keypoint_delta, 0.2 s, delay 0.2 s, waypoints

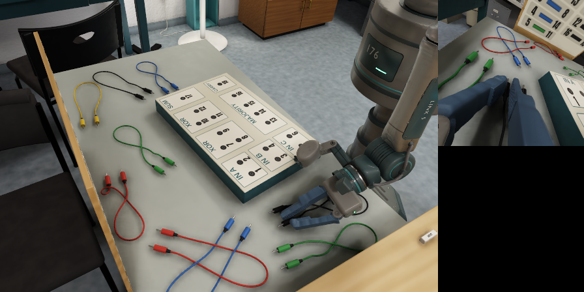R 171 623 418, -83 49 -28, -40 -17 90, 10. Base. Camera 1402, 2 70 72, 100 -3 0

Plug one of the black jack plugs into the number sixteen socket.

R500479499496500511504504493
